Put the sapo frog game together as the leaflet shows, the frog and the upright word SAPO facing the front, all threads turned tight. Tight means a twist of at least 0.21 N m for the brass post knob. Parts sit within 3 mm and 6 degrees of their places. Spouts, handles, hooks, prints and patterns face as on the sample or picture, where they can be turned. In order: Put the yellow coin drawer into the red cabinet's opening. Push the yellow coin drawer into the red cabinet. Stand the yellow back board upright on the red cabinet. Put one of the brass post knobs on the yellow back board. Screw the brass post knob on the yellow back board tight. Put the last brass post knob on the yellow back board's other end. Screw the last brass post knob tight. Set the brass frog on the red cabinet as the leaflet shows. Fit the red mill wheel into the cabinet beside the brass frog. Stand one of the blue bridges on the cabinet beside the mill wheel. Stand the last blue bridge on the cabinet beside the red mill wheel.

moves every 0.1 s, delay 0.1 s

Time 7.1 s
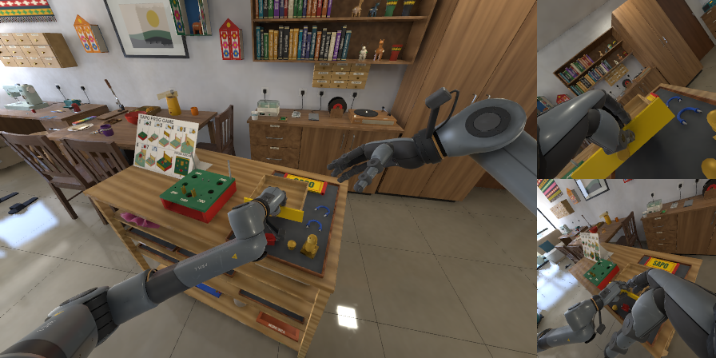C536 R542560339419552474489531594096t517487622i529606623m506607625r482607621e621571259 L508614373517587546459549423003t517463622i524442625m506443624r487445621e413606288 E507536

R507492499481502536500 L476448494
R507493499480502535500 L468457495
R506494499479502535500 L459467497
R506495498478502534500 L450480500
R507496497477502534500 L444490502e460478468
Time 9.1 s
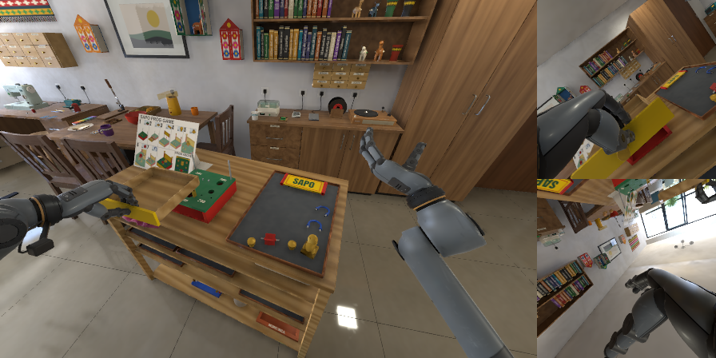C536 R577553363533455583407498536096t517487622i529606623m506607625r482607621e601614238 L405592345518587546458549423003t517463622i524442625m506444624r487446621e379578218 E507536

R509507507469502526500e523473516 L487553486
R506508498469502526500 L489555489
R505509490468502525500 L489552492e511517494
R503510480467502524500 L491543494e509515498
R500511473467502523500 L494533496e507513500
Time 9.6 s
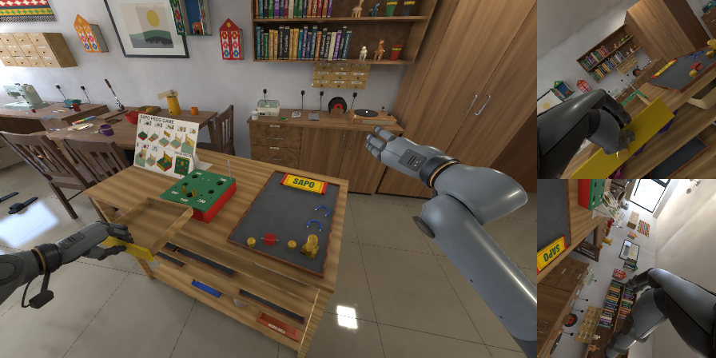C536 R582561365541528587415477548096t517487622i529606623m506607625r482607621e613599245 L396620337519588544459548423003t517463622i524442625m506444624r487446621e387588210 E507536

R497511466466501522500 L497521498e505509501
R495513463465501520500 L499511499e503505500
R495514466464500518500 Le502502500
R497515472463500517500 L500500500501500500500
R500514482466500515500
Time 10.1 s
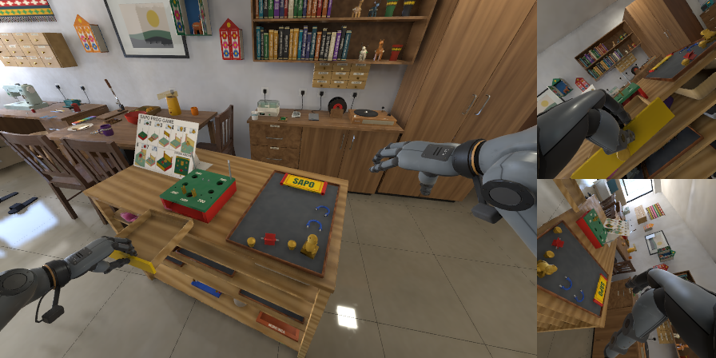C536 R579569346520586546426482565096t517487622i529606623m506607625r482607621e620587248 L395632336519588544459548422003t517463622i524442625m506444624r487446621e389592210 E507536

R503513492471499512500
R503510498479499508500
R503506501488499505500
R501502501494499503500 Lt504467483m500507497r501510495
R500500500
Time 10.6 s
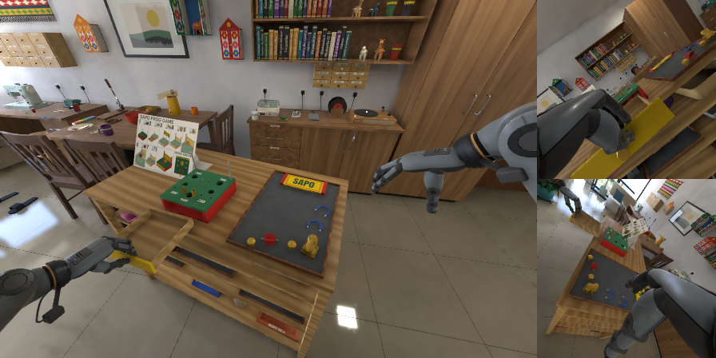C536 R579576339500600500426500568096t517487622i529606623m506607625r482607621e620581257 L394632336519588544459548423003t517463622i524442625m506444624r487446621e389593210 E507536

hold
hold
L501501502502501500500
L502503504503502500500
L503505508503503499500
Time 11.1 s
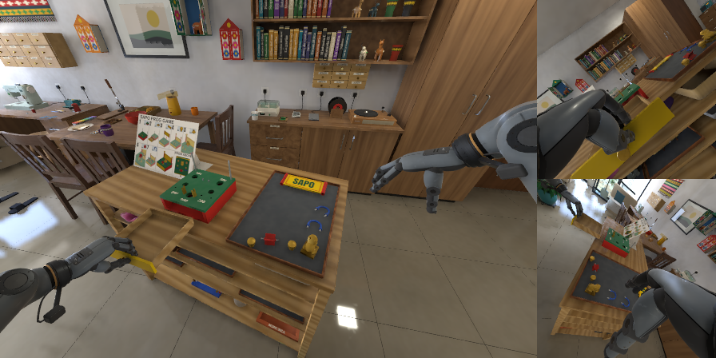C536 R579576339500600500426500568096t517487622i529606623m506607625r482607621e620581257 L395632337519587545458549424003t517463622i524442625m506444624r487446621e389593210 E507536

L503506511503504499500
L504506512502504500500
L505504513502502500500
L506501513
L505500512
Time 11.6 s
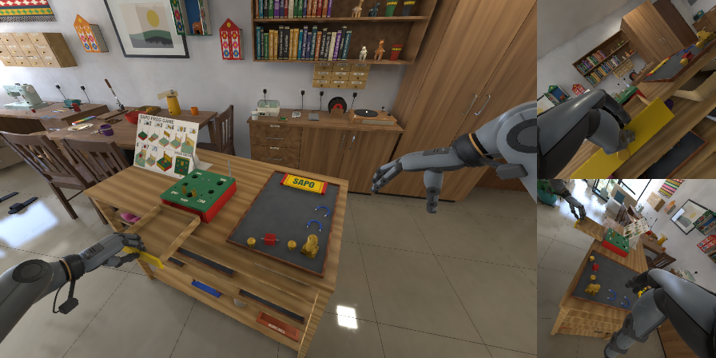C536 R579576339500600500426500568096t517487622i529606623m506607625r482607621e620581257 L397635344522586547454551428003t517463622i524442625m506444624r487446621e389598218 E507536

L504499510501500500500
L504499509
L503499506
L502499503t503467483i498524489m500506498r501511494e497498504
L501499502
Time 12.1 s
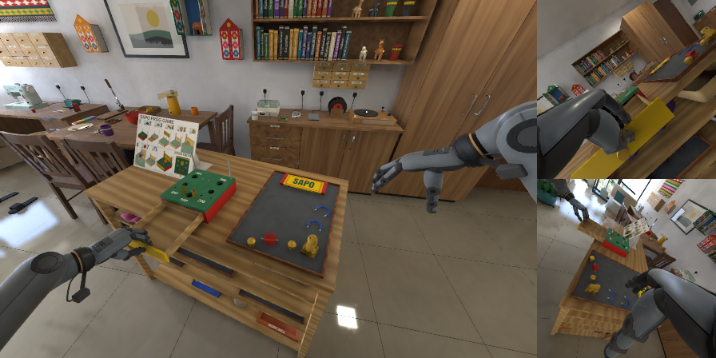C536 R579576339500600500426500568096t517487622i529606623m506607625r482607621e620581257 L399636349522586547454552428003t517463622i524442625m506444624r487446621e388598222 E507536

hold
hold
hold
L502499503
L504499508
L507499516
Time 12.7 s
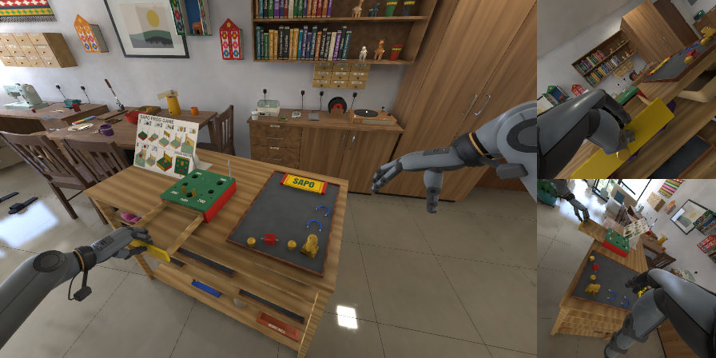C536 R579576339500600500426500568096t517487622i529606623m506607625r482607621e620581257 L399635349522585547454552428003t517463622i524442625m506443624r487446621e387598223 E507536

L509500522
L511500526
L511500527
L511500526
L511500525500500500500
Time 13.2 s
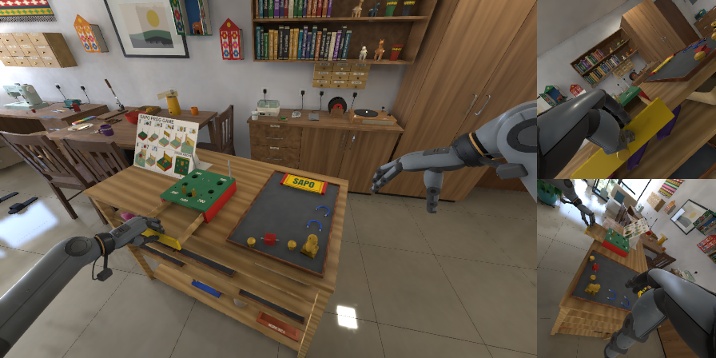C536 R579576339500600500426500568096t517487622i529606623m506607625r482607621e620581257 L404636362522586547454551428003t517463622i524442625m506443624r487446621e386599234 E507536

L510500522
L508500518
L505501511
L503500505
L502499502
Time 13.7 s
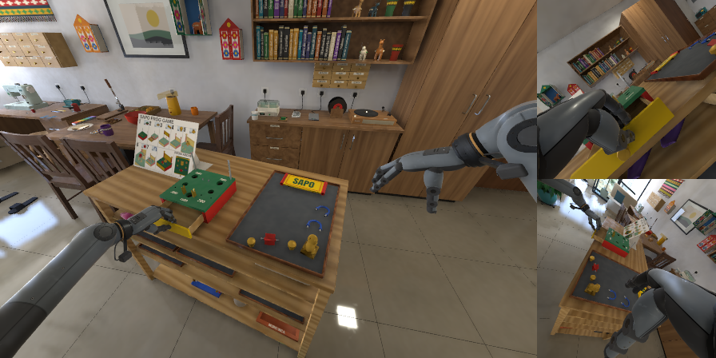C536 R579576339500600500426500568096t517487622i529606623m506607625r482607621e620581257 L409637373522586546454551427003t517463622i524442625m506444624r487446621e386601245 E507536

hold
hold
hold
L500500499500501500500t501483493i499513495m500503499r500506497
Lt500501500i500501500m500501500r500501500
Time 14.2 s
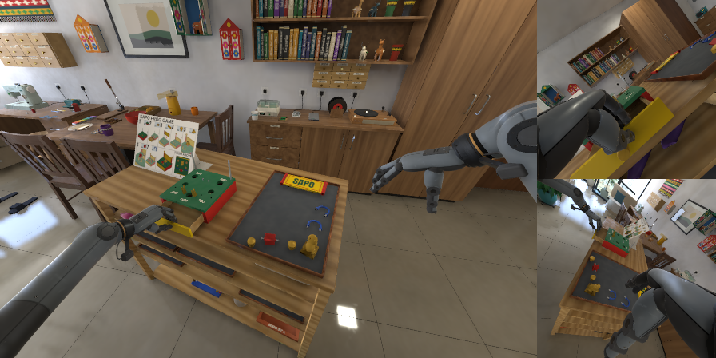C536 R579576339500600500426500568096t517487622i529606623m506607625r482607621e620581257 L409637373522586546454551427003t517463622i524442625m506444624r487446621e387601246 E507536

Li500499500m500499500r500499500
Lt500501500i500498500m500498500r500498500
Li500498500m500497500r500497500
Lt500501500i500498500m500497500r500497500
Lt500508500i501492499m500492500r499491500
Lt499516500i501485498m500487500r499486500
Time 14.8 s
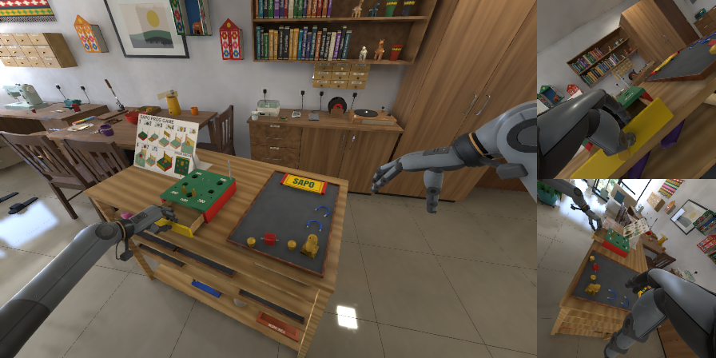C536 R579576339500600500426500568096t517487622i529606623m506607625r482607621e620581257 L409637373523586546453551428011t517466623i525438626m506440624r486442621e387601246 E507536

Lt500516500i501486499m500486500
Lt500510501i501492500r499489500
Lr499493500
hold
Li500501500
